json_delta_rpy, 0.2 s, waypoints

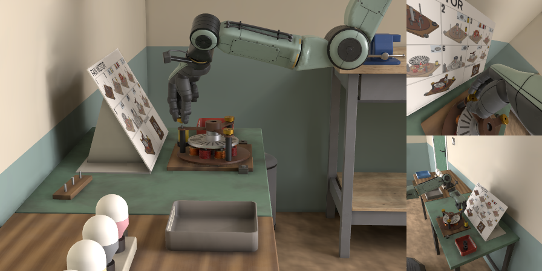R 650 -89 122, 0 0 -100, 40 -92 0, 17, tips 19 38 148, 31 74 150, 8 74 149, -14 52 68. Base. Camera 529 1663 511, 4 -97 -25, -100 -4 -1

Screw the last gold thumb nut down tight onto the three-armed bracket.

{"arm": {"position": {"x": 0.0, "y": 0.2, "z": -0.9}, "rotation": {"roll": 0.0, "pitch": 0.0, "yaw": 0.1}, "grip": 0.02, "thumb": {"thumb_x": 1.1, "thumb_y": 17.5, "thumb_z": -5.0}, "index": {"index_x": -1.8, "index_y": -9.5, "index_z": -2.9}, "middle": {"middle_x": -0.2, "middle_y": -8.2, "middle_z": -3.2}, "ring": {"ring_x": 0.0, "ring_y": 0.1, "ring_z": 0.0}}}
